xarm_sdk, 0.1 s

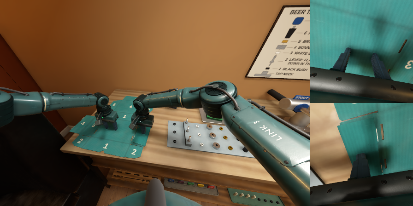R 499 66 24, 1 2 -100, 21 98 2, 0. L 537 269 15, 2 -1 -100, 20 98 0, 50. Base. Camera 114 -1 510, 81 0 -59, 0 -100 0
right.set_servo_cartesian([499.1, 66.2, 23.8, 178.7, 0.3, 167.7])
right.set_gripper_position(0)
left.set_servo_cartesian([537.0, 269.0, 14.8, -179.9, 1.0, 168.6])
left.set_gripper_position(389)
base.move(0.0, 0.0, 0.0)

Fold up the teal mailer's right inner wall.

right.set_servo_cartesian([500.9, 65.1, 17.7, 179.0, 0.3, 167.6])
right.set_gripper_position(2)
left.set_servo_cartesian([536.0, 270.0, 1.8, -179.5, 0.8, 168.6])
left.set_gripper_position(390)
base.move(0.0, -0.1, 0.0)
